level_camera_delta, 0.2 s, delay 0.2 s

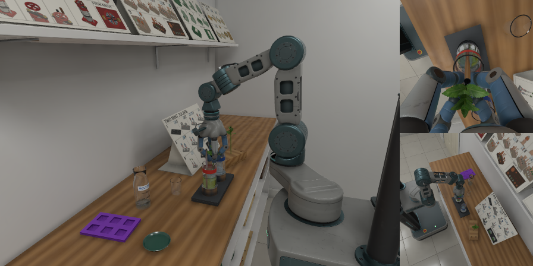R 45 398 926, 3 100 2, -11 -2 99, 9, tips 0 -15 157, 14 0 157, 0 13 158, -14 0 157. Base. Camera 564, -1 31 95, 100 2 0

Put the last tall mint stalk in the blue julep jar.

R500500500500500500541t500480500i521500500m500522499r479500500
